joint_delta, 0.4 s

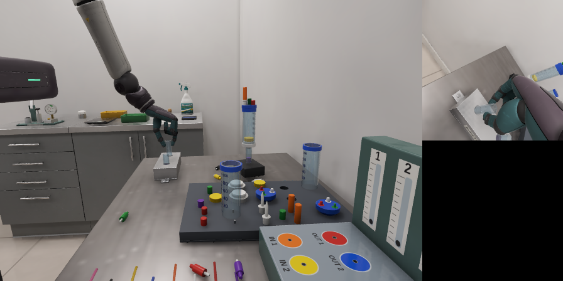R joints -82 61 -9 100 88 -26 -47, 287 451 87, 11 -14 -98, 86 50 2, 6, tips 16 32 124, 16 61 125, 6 45 63, -10 43 56, -22 42 51. Torso joints 883. Base. Camera 594 -337 290, -19 95 -23, 98 19 -3

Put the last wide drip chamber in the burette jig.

R510507503483512502478494t501515495i502486495m500500501r500500500l501500501
